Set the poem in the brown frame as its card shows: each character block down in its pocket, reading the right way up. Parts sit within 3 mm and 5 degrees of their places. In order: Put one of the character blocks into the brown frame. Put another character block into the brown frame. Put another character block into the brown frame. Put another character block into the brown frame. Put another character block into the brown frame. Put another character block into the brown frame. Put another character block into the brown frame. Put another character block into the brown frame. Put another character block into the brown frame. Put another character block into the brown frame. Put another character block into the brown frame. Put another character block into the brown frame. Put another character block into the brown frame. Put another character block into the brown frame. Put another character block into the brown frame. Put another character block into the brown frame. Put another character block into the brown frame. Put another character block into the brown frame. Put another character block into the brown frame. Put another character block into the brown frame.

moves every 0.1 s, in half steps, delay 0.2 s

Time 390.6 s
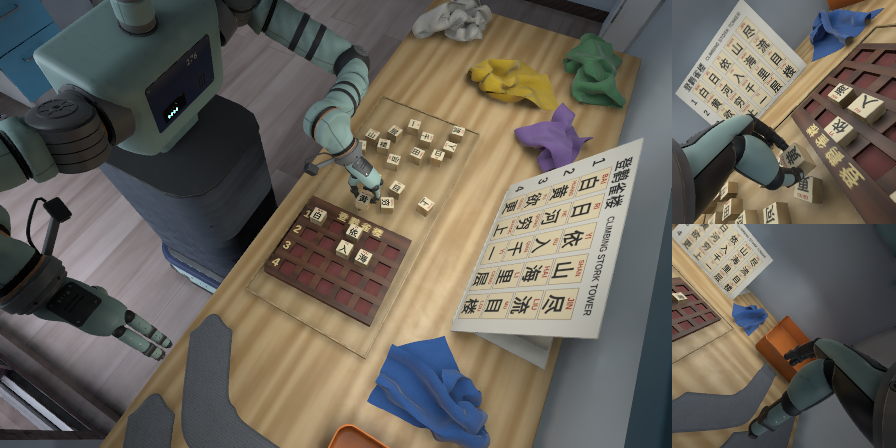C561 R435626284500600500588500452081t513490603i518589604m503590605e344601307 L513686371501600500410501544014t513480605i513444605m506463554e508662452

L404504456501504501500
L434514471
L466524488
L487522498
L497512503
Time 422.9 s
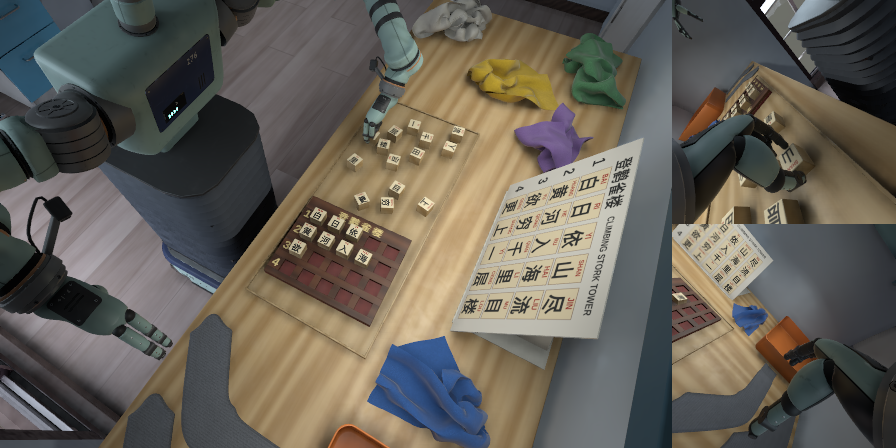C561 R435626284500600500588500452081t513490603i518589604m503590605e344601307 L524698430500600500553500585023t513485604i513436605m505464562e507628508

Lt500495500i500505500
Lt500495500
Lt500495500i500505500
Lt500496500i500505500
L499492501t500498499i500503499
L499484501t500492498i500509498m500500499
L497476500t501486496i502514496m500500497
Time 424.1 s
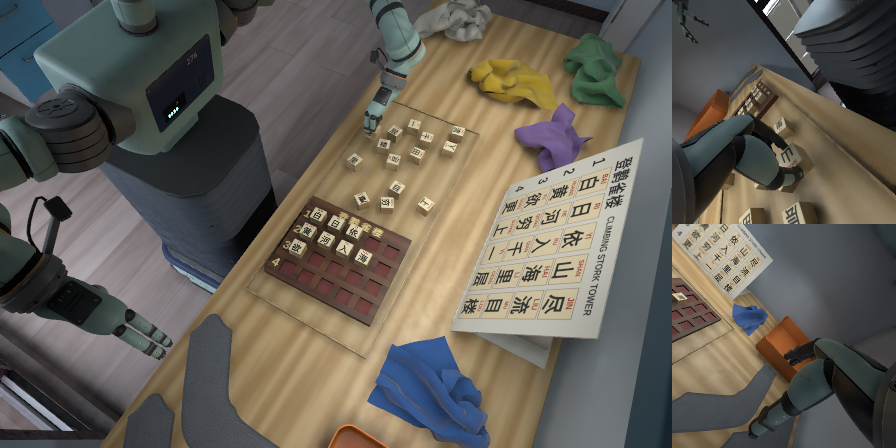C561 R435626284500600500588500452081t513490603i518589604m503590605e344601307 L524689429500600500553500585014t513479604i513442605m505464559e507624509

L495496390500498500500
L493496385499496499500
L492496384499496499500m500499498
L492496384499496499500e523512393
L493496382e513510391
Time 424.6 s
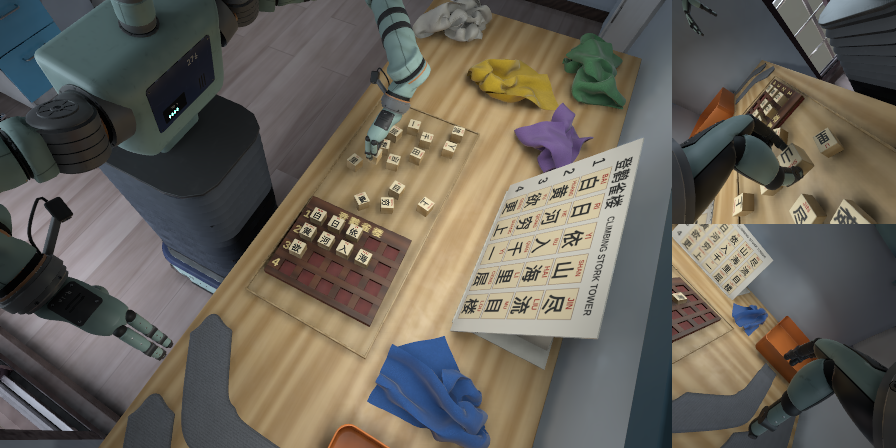C561 R435626284500600500588500452081t513490603i518589604m503590605e344601307 L523686403499600501551500586014t513479604i512442605m505464555e516627489

L495498384499496499500e504512388
L493498385e495512387
L492502387497496497500e486514386
L493504394
L495516419
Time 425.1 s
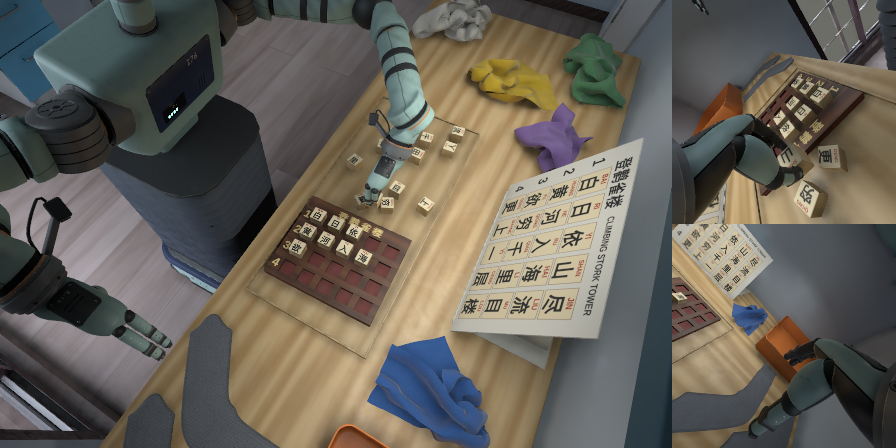C561 R435626284500600500588500452081t513490603i518589604m503590605e344601307 L521686370499600501549500587014t513479604i512442605m505463554e519630458

L497526448499498499500
L498522474
L500514494
hold
hold
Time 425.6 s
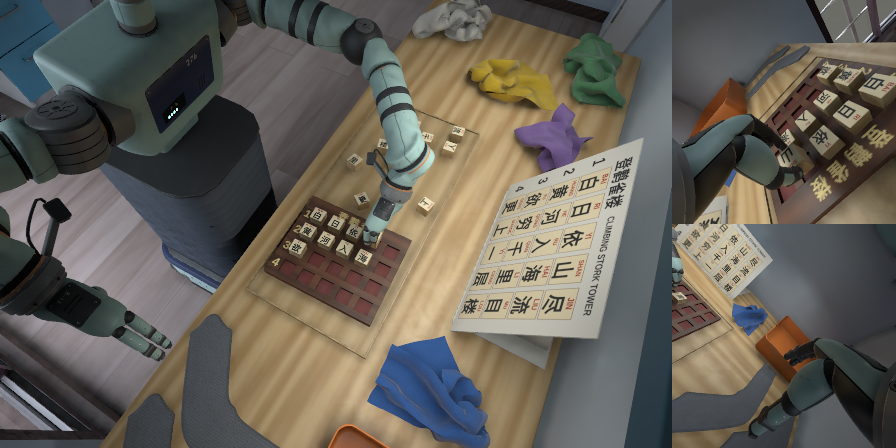C561 R435626284500600500588500452081t513490603i518589604m503590605e344601307 L520691350499600501548499588014t513479604i512442605m505463554e513635438

hold
hold
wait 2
L498496504
hold
hold
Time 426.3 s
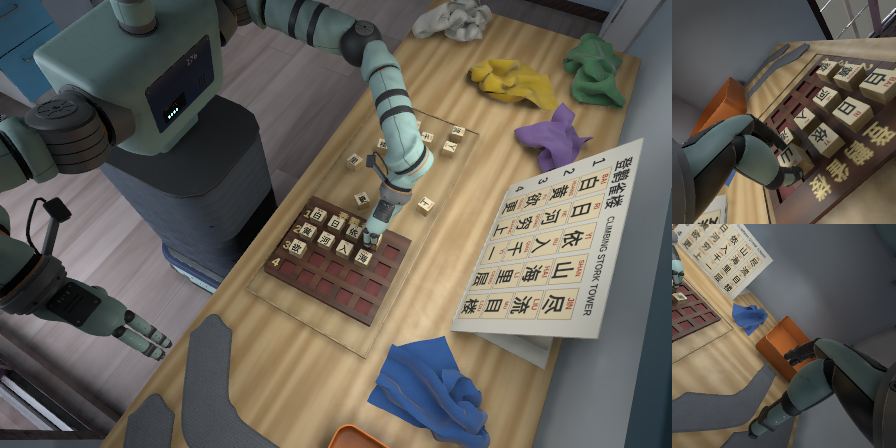C561 R435626284500600500588500452081t513490603i518589604m503590605e344601307 L520692350500600500547500588014t513479604i512442605m505463554e513636438

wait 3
L498502504
L498506504500502503500
L498506504
L499508501
L499510501
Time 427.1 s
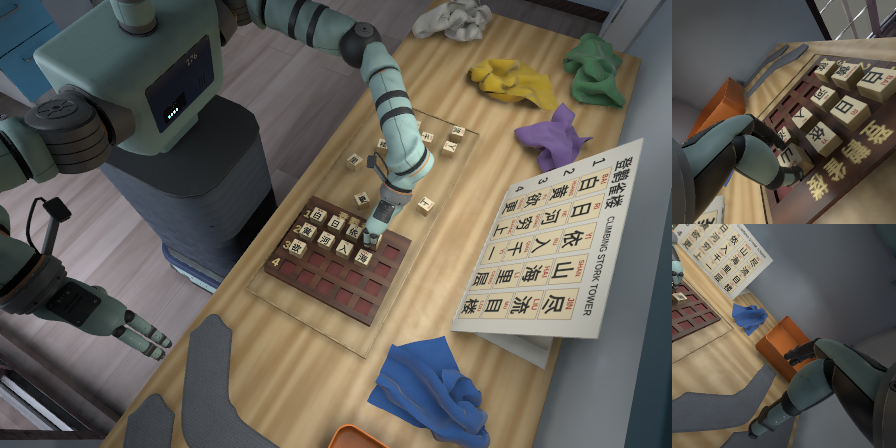C561 R435626284500600500588500452081t513490603i518589604m503590605e344601307 L520693351499600501548500588014t513479604i512442605m505463554e513637438

L497510503t500484496m500499499
hold
hold
L500498503
hold
Lt500488497i502512497
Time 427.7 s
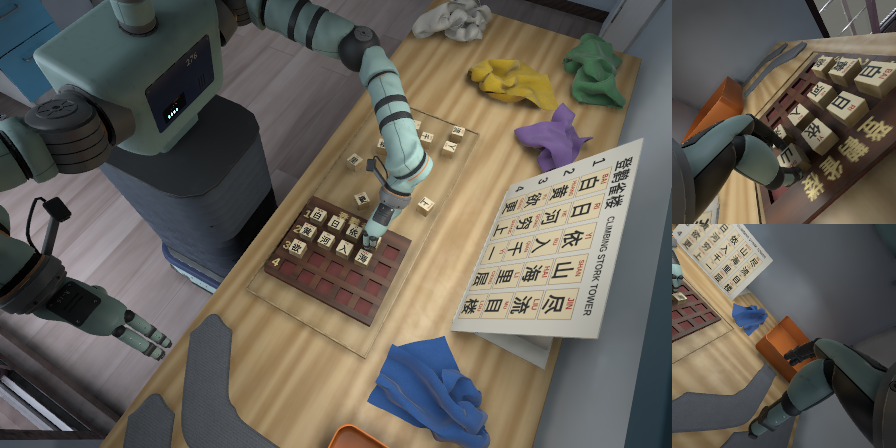C561 R435626284500600500588500452081t513490603i518589604m503590605e344601307 L520696350499600500548500588015t512479604i512443605m505462553e512638437

Lt500496499i501504499
L500496503t500501500i500499500
Lt500501500i500499500
Lt500502500i500499500
Lt500502500i500498500
L498494504t500503500i500498500
L498492504t500502500
L500490503m500501504
L499484501m500500505
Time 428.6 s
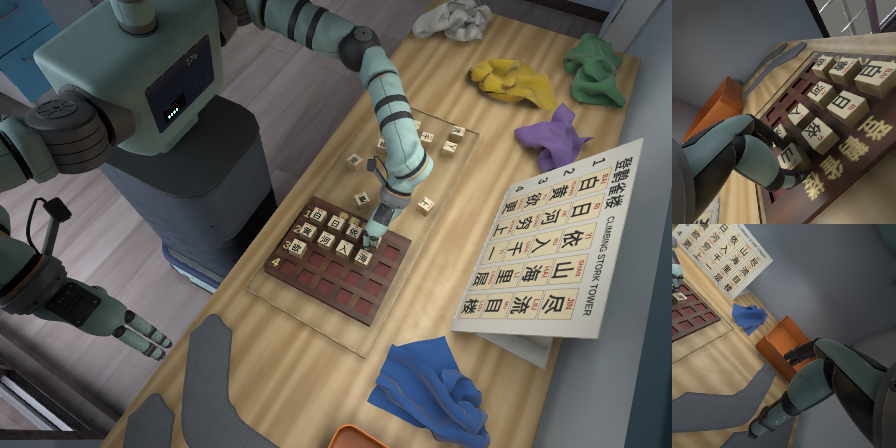C561 R435626284500600500588500452081t513490603i518589604m503590605e344601307 L520696350499600500548500588020t512483604i512439605m505462553e512638438

L498478504m500500505
L500468508m500500505
L505462517m500501504
L520474544500498500500m500501503e515480536
L533488573500496500500m500501502e521488563
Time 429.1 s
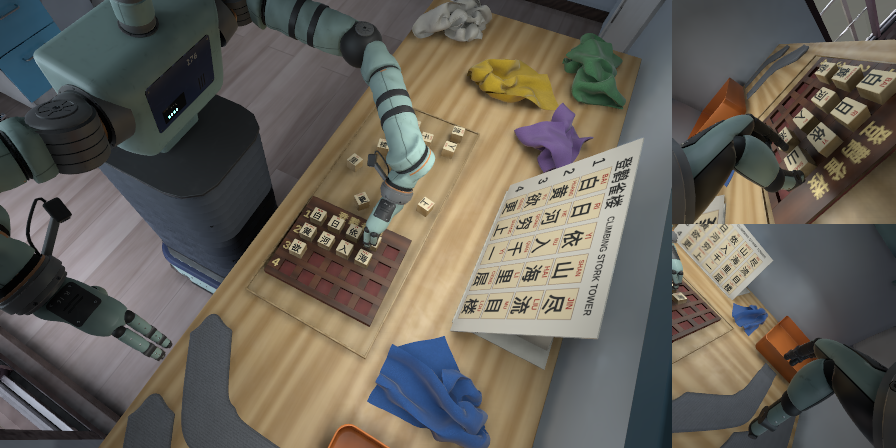C561 R435626284500600500588500452081t513490603i518589604m503590605e344601307 L521691351499600500548500588021t512484604i512438605m505462558e513636439

L548494600500496500500e522496584
L559498618500496500500m500500501e519500595
L562498623500496500500e510500595
L560498625501496501500e503500591
L560496625500496500500e498498585
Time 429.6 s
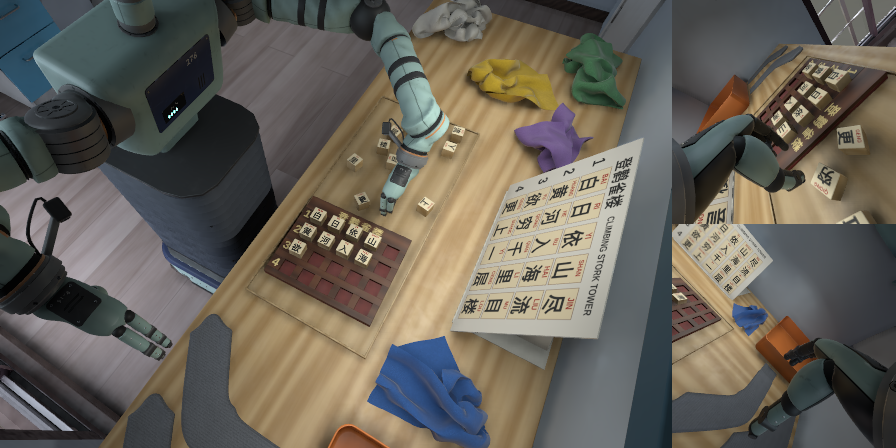C561 R435626284500600500588500452081t513490603i518589604m503590605e344601307 L531688372500600500545500589020t512484604i512438605m505464562e518632459

L560498625500496500500e492500576
L563498625501496501500e488500566
L562500623501496501500e487500556
L555504613500496500500e489502546
L548508598501496499500e489510532
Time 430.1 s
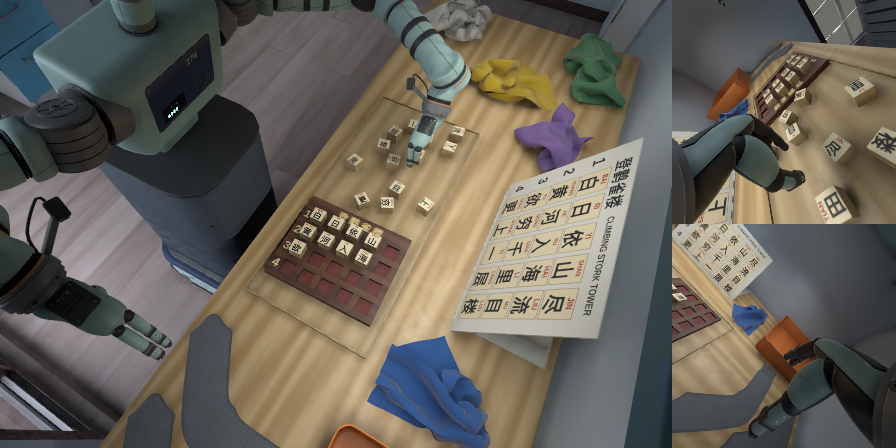C561 R435626284500600500588500452081t513490603i518589604m503590605e344601307 L549688405500600500541501591020t512484604i512438605m505464562e517631483

L532506566e493516515
L515504536e497514503
hold
hold
hold
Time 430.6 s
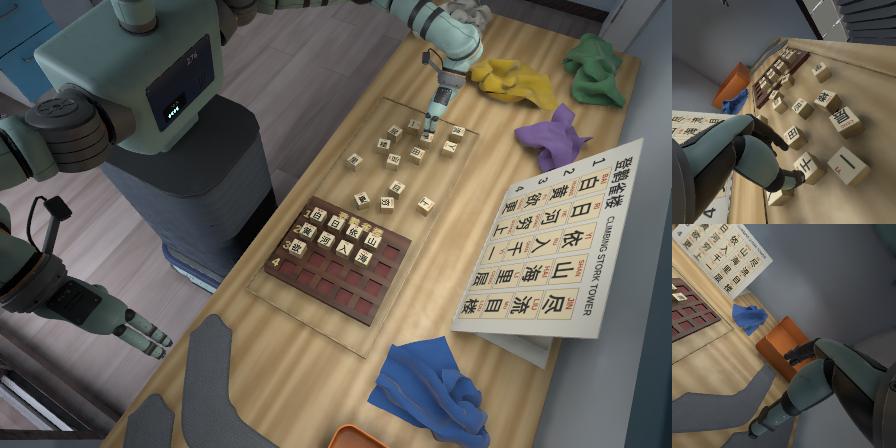C561 R435626284500600500588500452081t513490603i518589604m503590605e344601307 L560690427500600500539500592020t512484604i512438605m505464562e515633491

L499496501
hold
hold
L499496499
hold
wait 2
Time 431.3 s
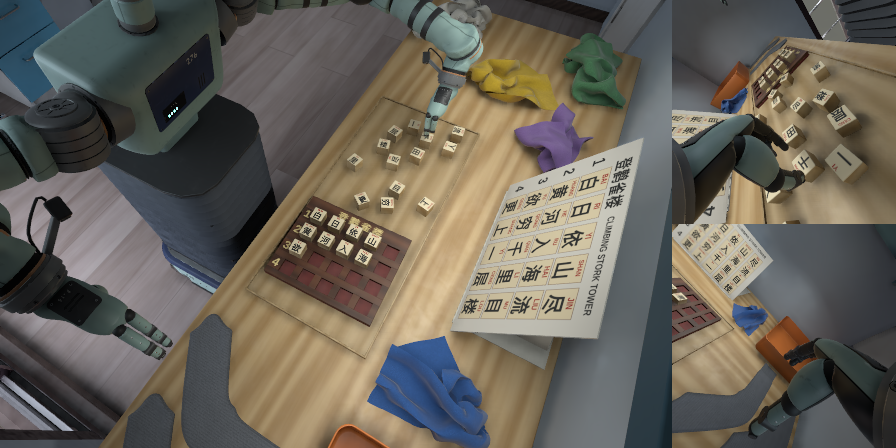C561 R435626284500600500588500452081t513490603i518589604m503590605e344601307 L560690427500600500539500592020t512484604i512438605m505464562e515634491

L499506501500498500500t500501500i500498500
L497516500
L497524500
L497528500
L497522500
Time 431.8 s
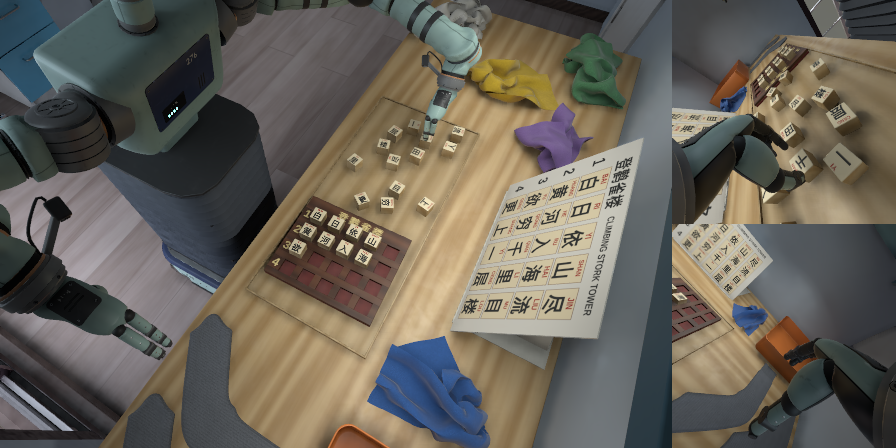C561 R435626284500600500588500452081t513490603i518589604m503590605e344601307 L560692427500600500538500592022t512484604i512436605m505463562e515635491

L499512501
L499504501
hold
hold
L499498501t500497500i500503500
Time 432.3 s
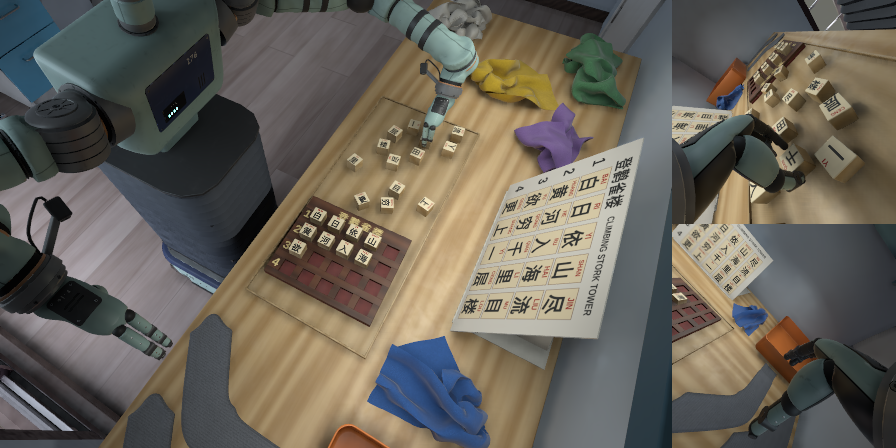C561 R435626284500600500588500452081t513490603i518589604m503590605e344601307 L560697427500600500538500592022t512485604i512436605m505463562e515638490

L499500501t500495500i500505500
Li500505500
Lt500495500i500505500
L499494501t500501500i500503500
L499492501t501495499i501506499
L497486500t502489497i502512497m500500498
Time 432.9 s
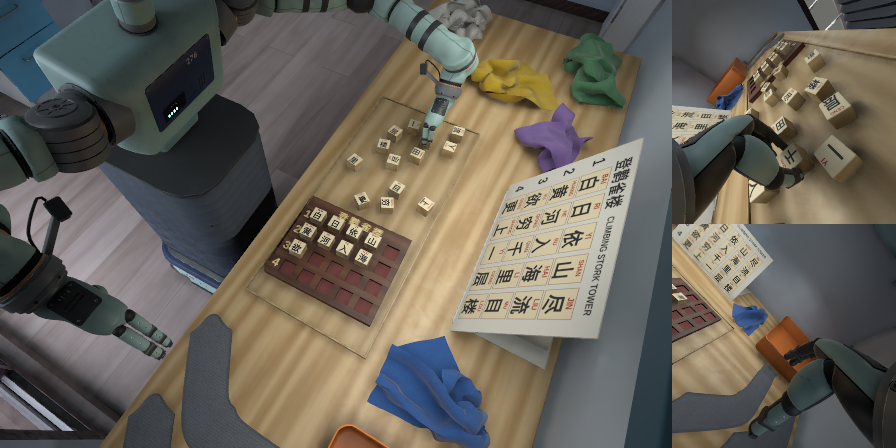C561 R435626284500600500588500452081t513490603i518589604m503590605e344601307 L560698427500600500538500592016t512481605i512440606m505463562e515638490

L494474497500498500500t502483495i502515495m500500497
L485456481500490500500t501484496
L471444461500480500500t501484496i502515496m500500497
L451456431500468500500
L435472405499456499500m500500497e503468500
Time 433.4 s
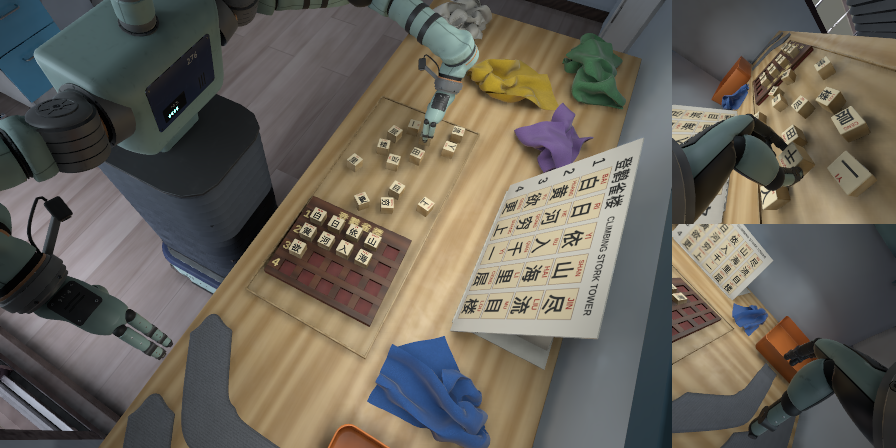C561 R435626284500600500588500452081t513490603i518589604m503590605e344601307 L558691424500600500533500594014t513479604i513442605m505463559e515635492

L428486395499450499500e509468480
L422494389499448501500e514472459
L422496386497448500500i502516495m500500498e519472435
L422496386497448500500
L421496387497448500500
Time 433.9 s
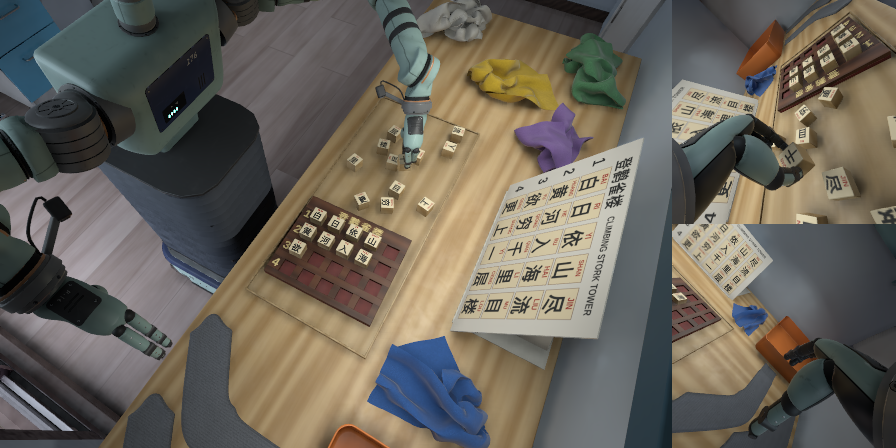C561 R435626284500600500588500452081t513490603i518589604m503590605e344601307 L540686397500600501490499599014t513479604i513442605m505463556e516626489

L422496386499448499500m500499498
L424496388499448499500
L424496388499446499500
L425496386500446497500
L425498389500448497500
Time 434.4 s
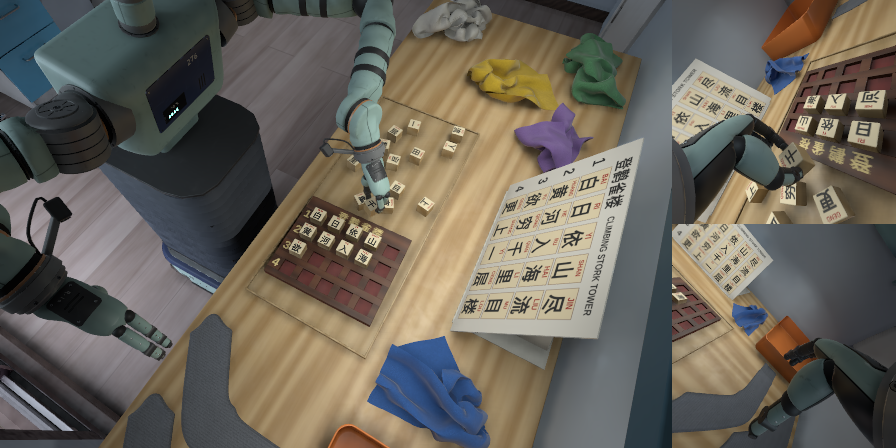C561 R435626284500600500588500452081t513490603i518589604m503590605e344601307 L519686365499600501444499583014t513479604i513442605m505462553e519624460

L428500398497452497500
L437504413499458496500
L458516444500472497500e440510416
L480524473499486499500
L492520491499494499500
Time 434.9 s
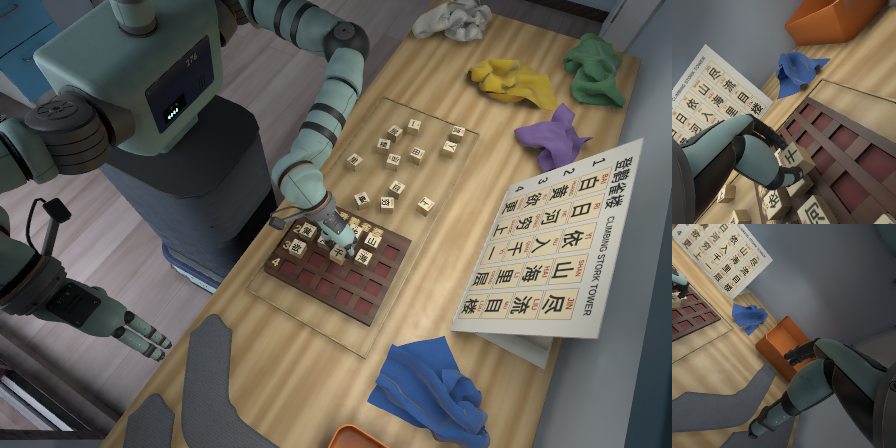C561 R435626284500600500588500452081t513490603i518589604m503590605e344601307 L500687338500600501414499551014t513479604i513442605m505462553e505626422

L499514501
hold
hold
hold
hold
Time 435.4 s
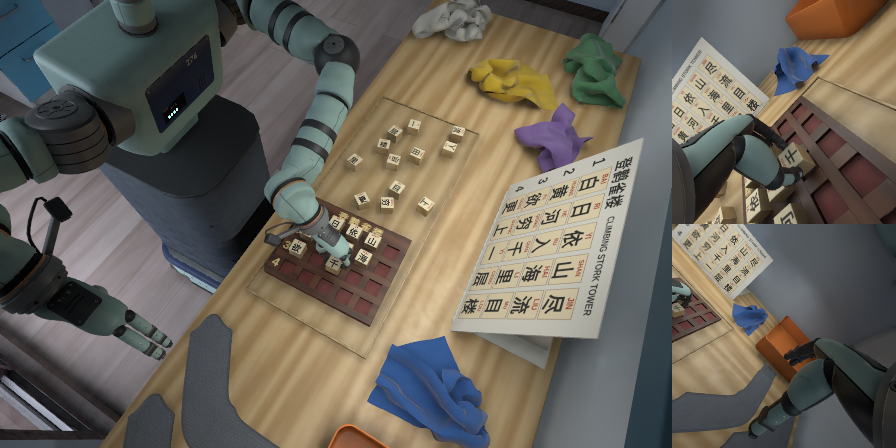C561 R435626284500600500588500452081t513490603i518589604m503590605e344601307 L499692336500600500412500547014t513479604i513442605m505462553e500628416

L499498501
hold
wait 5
L498498504499498501500
L500498506
L500502506
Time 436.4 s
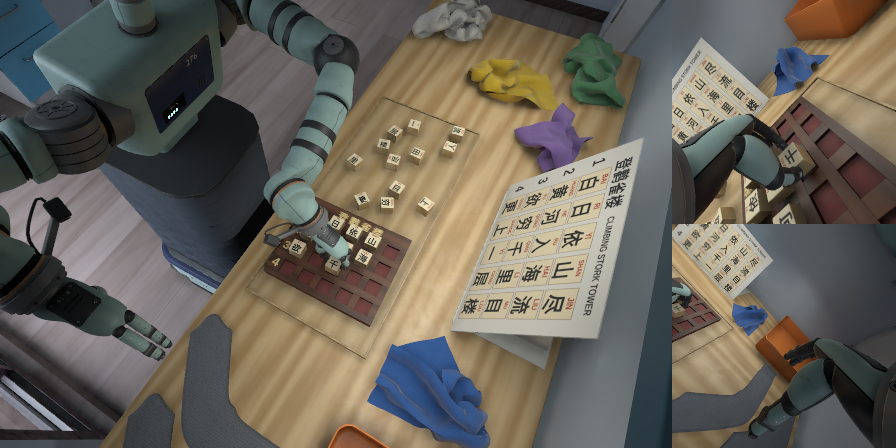C561 R435626284500600500588500452081t513490603i518589604m503590605e344601307 L499692335500600500412500547014t513479604i513442605m505462553e500628416

L500504503
L499506501
L499508501
L500508503
L500508503
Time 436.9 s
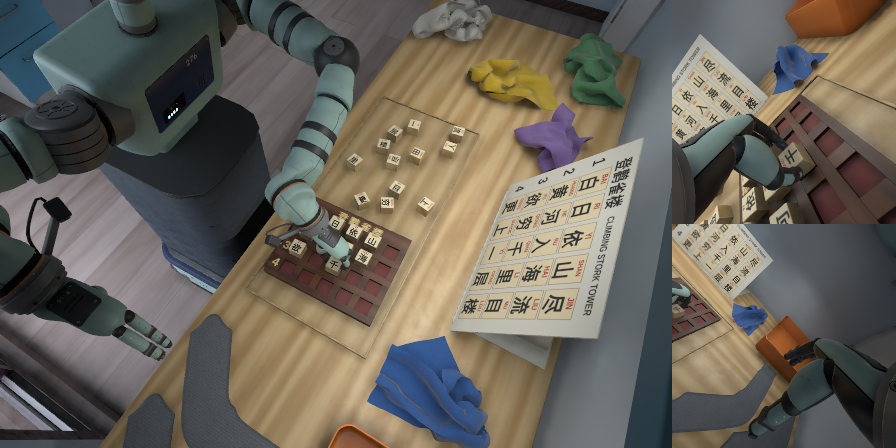C561 R435626284500600500588500452081t513490603i518589604m503590605e344601307 L499694336500600500411500546014t513479604i513442605m505462553e500629416

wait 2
L498498504
hold
Lt502488497i501512497
L500496503t500496499i500504499
Lt500501500i500499500
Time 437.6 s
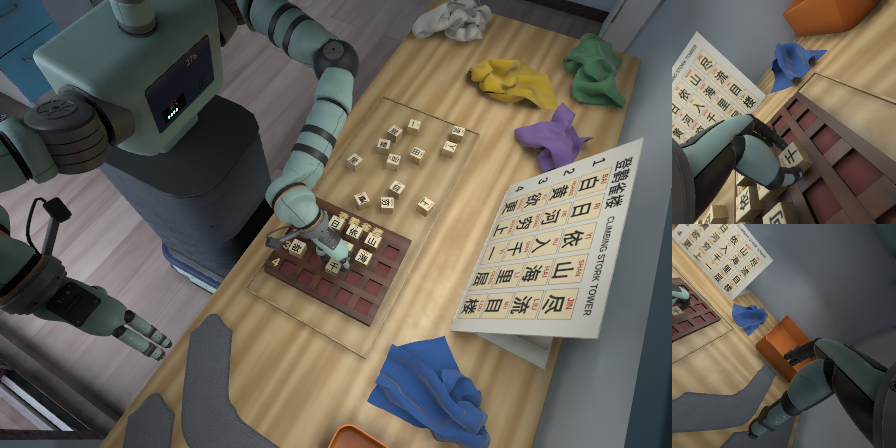C561 R435626284500600500588500452081t513490603i518589604m503590605e344601307 L499696336500600500411500546014t513479604i513442605m505462553e500631416

Lt500501500
L500494503t500502500i501498500
Lt500502500i500498500
L499492501t500503500i500497500
L499486501t500503500m500500501
